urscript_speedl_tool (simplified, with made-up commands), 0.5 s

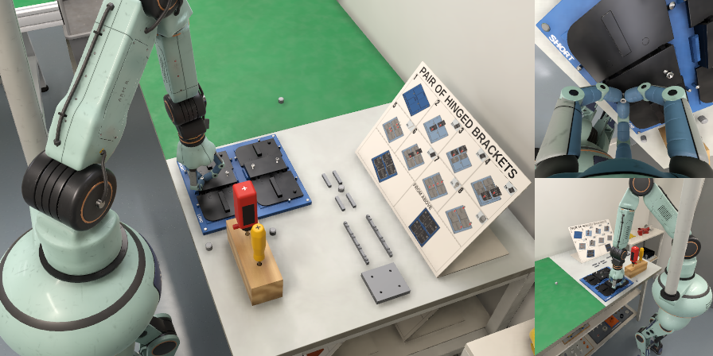R -167 1093 980, 7 100 0, 76 -5 -65, 6, tips 0 -12 132, 10 5 132, -10 5 132. Base. Camera 1927, 0 74 67, 100 1 0

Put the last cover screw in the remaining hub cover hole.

speedl(in_tool([0.001, 0.001, -0.028, 0.00, 0.00, 0.00]), a=5)
rq_move(251)
set_thumb([0.000, 0.000, 0.000])
set_index([0.000, 0.000, 0.000])
set_middle([0.000, 0.000, 0.000])
set_base([0.000, 0.000, 0.000])
